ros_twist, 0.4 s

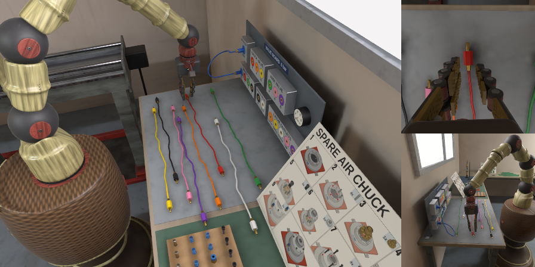R 568 222 801, -6 20 -98, 99 -12 -8, 25. Base. Camera 256 -801 1506, 24 71 -66, 91 -40 -9

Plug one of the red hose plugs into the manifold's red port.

twist: {linear: {x: -0.002, y: 0.008, z: -0.038}, angular: {x: 0.00, y: 0.00, z: 0.00}}
gripper: {position: 0.021}
cmd_vel: {linear: {x: 0.000, y: 0.000}, angular: {z: 0.000}}
